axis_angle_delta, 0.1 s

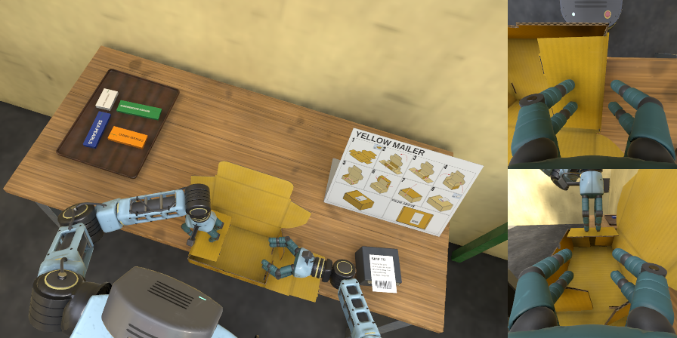R 405 -152 904, 1 98 -18, 100 -1 -1, 55, tips 19 -35 131, 19 36 132, -19 36 131, -19 -37 131. L 408 62 900, -1 -6 -100, -2 100 -6, 49, tips 18 33 132, 19 -32 131, -19 -31 131, -19 33 131. Base. Camera 20 -93 2085, 48 6 -88, 30 -95 10

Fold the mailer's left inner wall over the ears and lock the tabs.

right position: 0.0 0.0 -0.3; rotation: 0.94 -0.08 0.33 0.4; gripper: 5.6; thumb: 0.0 -0.1 0.0; index: 0.0 0.0 0.0; middle: 0.0 0.2 0.1; ring: 0.0 -0.4 0.0
left position: 0.0 -0.3 -4.9; rotation: 0.99 -0.11 -0.02 3.5; gripper: 5.0; index: 0.0 -0.2 0.0; middle: 0.0 -0.4 0.0; ring: 0.0 0.0 0.0
base: 0.0 0.0 0.0
